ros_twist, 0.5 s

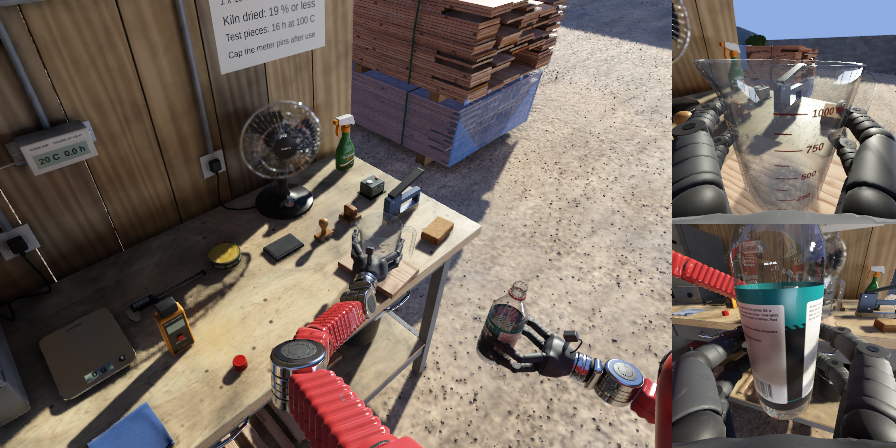R 500 -9 1009, 47 88 -1, 88 -47 0, 64, tips 18 -42 146, 18 38 146, -18 39 146, -18 -41 146. L 798 263 1012, 97 -24 0, -24 -97 0, 114, tips 18 63 148, 18 -68 148, -18 -61 147, -18 60 147. Camera -101 345 1822, 77 3 -64, 5 -100 0

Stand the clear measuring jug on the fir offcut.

right_twist: {linear: {x: 0.000, y: 0.000, z: 0.000}, angular: {x: 0.00, y: 0.00, z: 0.00}}
right_gripper: {position: 0.050}
right_thumb: {thumb_x: 0.000, thumb_y: 0.000, thumb_z: 0.000}
right_index: {index_x: 0.000, index_y: 0.000, index_z: 0.000}
right_middle: {middle_x: 0.000, middle_y: 0.000, middle_z: 0.000}
right_ring: {ring_x: 0.000, ring_y: 0.000, ring_z: 0.000}
left_twist: {linear: {x: 0.003, y: -0.001, z: -0.020}, angular: {x: 0.00, y: 0.00, z: 0.00}}
left_gripper: {position: 0.099}
left_thumb: {thumb_x: 0.000, thumb_y: 0.000, thumb_z: 0.000}
left_index: {index_x: 0.000, index_y: 0.000, index_z: 0.000}
left_middle: {middle_x: 0.000, middle_y: 0.000, middle_z: 0.000}
left_ring: {ring_x: 0.000, ring_y: 0.000, ring_z: 0.000}
